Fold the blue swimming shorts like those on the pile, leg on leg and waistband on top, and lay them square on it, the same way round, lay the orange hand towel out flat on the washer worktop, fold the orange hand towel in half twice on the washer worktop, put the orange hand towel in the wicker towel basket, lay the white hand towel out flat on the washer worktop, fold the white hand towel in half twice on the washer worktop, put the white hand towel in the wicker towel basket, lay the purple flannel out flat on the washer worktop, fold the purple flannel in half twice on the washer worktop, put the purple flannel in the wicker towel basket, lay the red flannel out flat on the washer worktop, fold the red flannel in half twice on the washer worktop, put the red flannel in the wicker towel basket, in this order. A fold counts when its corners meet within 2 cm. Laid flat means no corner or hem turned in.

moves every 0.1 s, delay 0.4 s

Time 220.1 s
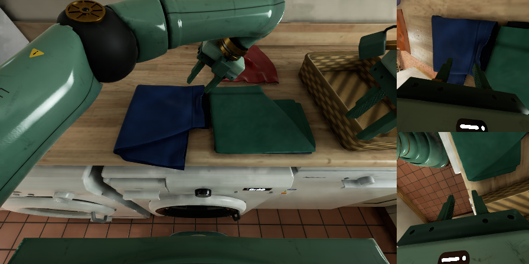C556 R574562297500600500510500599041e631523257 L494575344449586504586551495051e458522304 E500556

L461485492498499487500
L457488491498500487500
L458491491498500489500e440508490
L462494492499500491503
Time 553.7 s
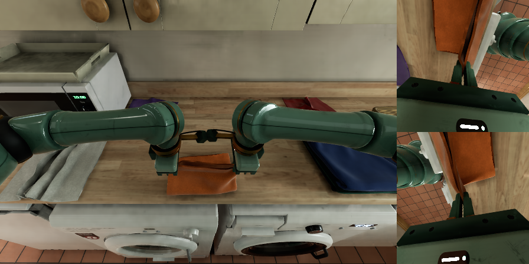C546 R525605319499599511498489599005e595552298 L478606318499599511501511401007e407555299 E500546

R500507518494500500500 L500506518495500499500
R500508517494500500500 L500508517495500500500
R500510516494500500500 L500511516494500500500
R500512514494500500500 L500512515493500500500
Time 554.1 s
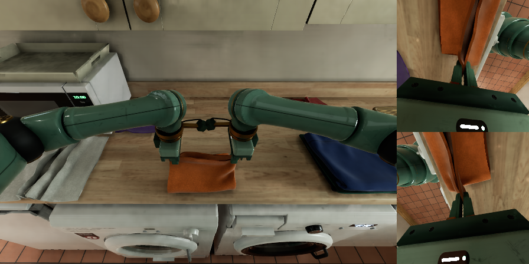C546 R525607328500600502498498600005e590554300 L478609327499600501501501400007e411556300 E500546

R500512513494500500500 L500512513494500500500
R500511511495500500500 L500510511496500500500
R500508508497500500500 L500508508497500500500
R500505505498500500500 L500506505498500500500
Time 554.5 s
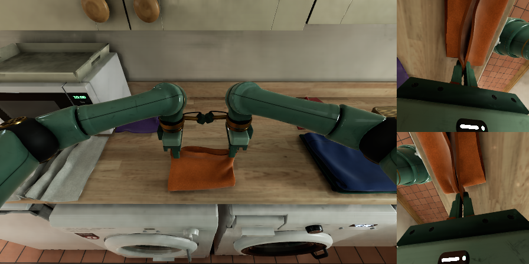C546 R525611335500600492498508600005e584556301 L477613334500600492501492400007e416558301 E500546

R500503502 L500503502499499500500
hold
hold
hold
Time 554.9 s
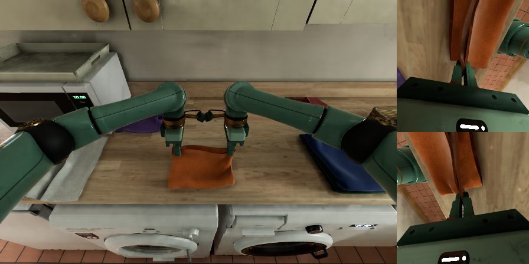C546 R525616340500599486498514599005e580558302 L477617338500599485501485401007e421560302 E500546

hold
hold
R500499499 L500499499
R500497497 L500496497501500500500
R500495496501500500500 L500492493502500500500
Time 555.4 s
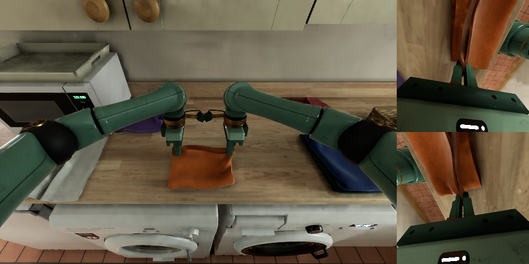C546 R525616340500599485498515599005e580558302 L477618339500599485502485401007e421560302 E500546

R500493494503500500500 L500489488503500500500
R499492492504500500500 L499488486503500500500
R499492491503500500500 L499488485503500500500e488498497
R499492491503500500500 L499489484504500500500
R499493491503500500500 L499490484504500500500
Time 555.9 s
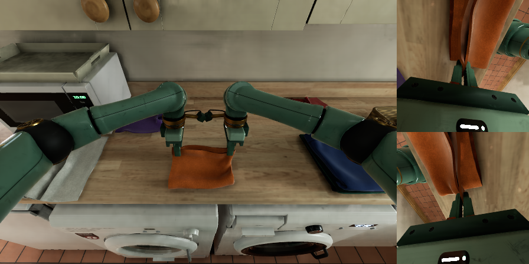C546 R525615339500599488498512599005e582557302 L477615336500599488502488401007e418559301 E500546

R499493490503500500500 L499491484503500500500
R498493489503499500500 L499492481502499500500
R497493487503498500500 L498492478502498501500
R497493487502497500500 L498493478502498501500
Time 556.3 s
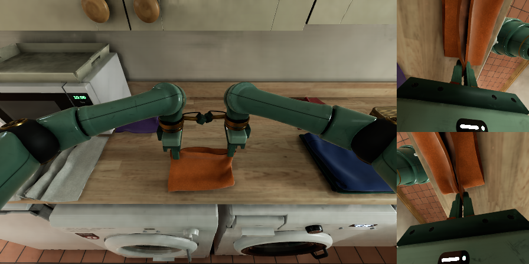C546 R524612335500600493498507600005e585556301 L477611330500600494502494400007e413557300 E500546

R498494488502497500500 L499494480502498500500
R499497492501498500500 L499497487501498500500
R499499498499498500500 L499499495499498500500
R499502507497498500500 L499504505496498500500
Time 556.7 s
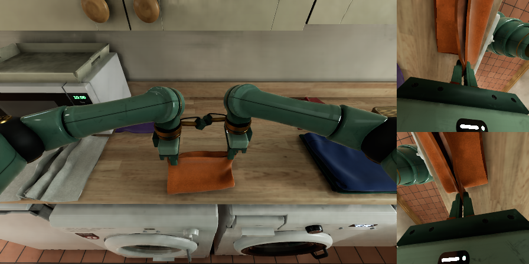C546 R523609330500600497496503600005e588554301 L477607321500600498504498400007e408555299 E500546

R499505513496498500500 L499508513495498500500
R499508516495498499500 L499511517494498500500
R500509517495498499500 L499512517494498499500
R500509515496498500500 L499512516495499499500
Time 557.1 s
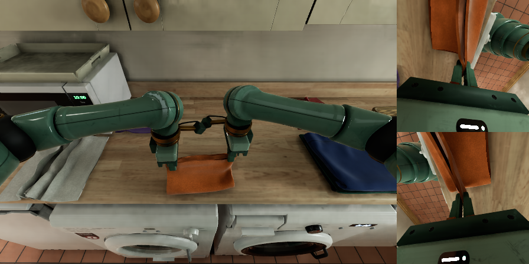C546 R523608329500600496493504600005e587554301 L476607319500600497507497400007e407554299 E500546

R500510513496499500500 L499512514496499500500
R500511512496499499500 L500512513497499500500
R500511512496499499500 L500512513497499499500
R500512511496499500500 L500513512496499499500
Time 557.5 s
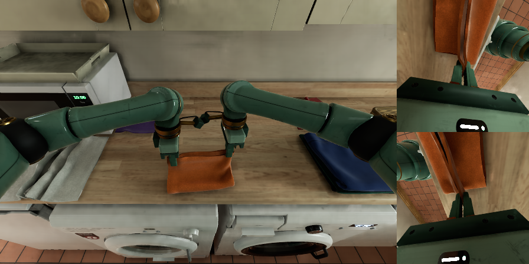C546 R522612336501599488490512599005e581556303 L476612326501599488509488401007e411557299 E500546

R500513510497499500500 L500514511496499500500
R501513508497499500500 L500515510497499500500
R501513507497499499500 L500515508497500500500
R500513505497500499500 L500514506498500500500
